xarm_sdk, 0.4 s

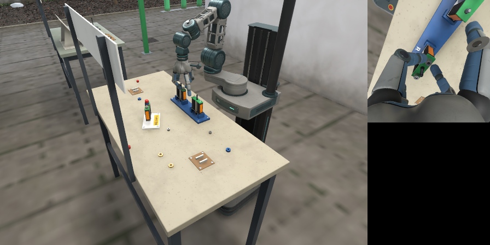R 330 -151 125, 0 0 -100, 96 -29 0, 17, tips 0 -18 157, 100 0 154, 0 18 157, -102 0 154. Base. Camera 1042 828 732, -48 -66 -58, -80 60 -2
arm.set_servo_cartesian([329.9, -150.8, 125.4, 179.9, 0.0, 73.0])
arm.set_gripper_position(91)
arm.move_thumb(0.0, -18.3, 156.7)
arm.move_index(99.9, 0.0, 154.1)
arm.move_middle(0.0, 17.9, 157.1)
arm.move_ring(-102.0, 0.0, 154.1)
base.move(0.0, 0.0, 0.0)

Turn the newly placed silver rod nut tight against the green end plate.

arm.set_servo_cartesian([330.0, -150.6, 125.4, 179.9, -0.1, 121.3])
arm.set_gripper_position(104)
arm.move_thumb(0.0, -19.5, 157.7)
arm.move_index(122.2, 0.0, 139.4)
arm.move_middle(0.0, 19.7, 157.1)
arm.move_ring(-120.1, 0.0, 140.9)
